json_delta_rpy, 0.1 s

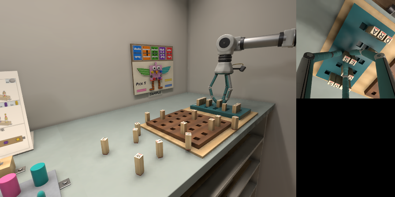R 574 -413 55, 1 4 -100, -9 100 4, 25, tips 0 -18 199, 17 9 200, -17 10 199. Base. Camera 183 303 258, 81 -53 -23, -56 -83 -5

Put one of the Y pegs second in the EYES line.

{"arm": {"position": {"x": -0.6, "y": 3.4, "z": 9.9}, "rotation": {"roll": -0.1, "pitch": -0.2, "yaw": 0.5}, "grip": 0.15}}
